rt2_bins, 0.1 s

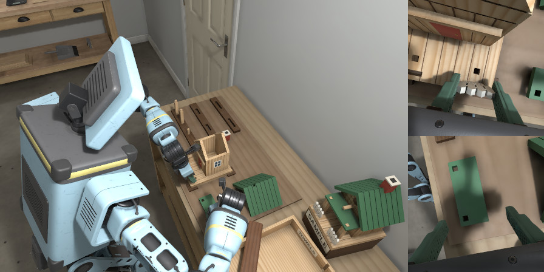R 365 -376 935, 10 33 -94, 96 -28 1, 90. L 400 -153 905, 30 -9 -95, -29 -96 1, 49. Base. Camera -25 -730 1923, 45 52 -73, 75 -66 0

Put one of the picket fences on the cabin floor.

0 128 128 128 128 128 128 47 128 128 126 128 128 128 165 128 128 128
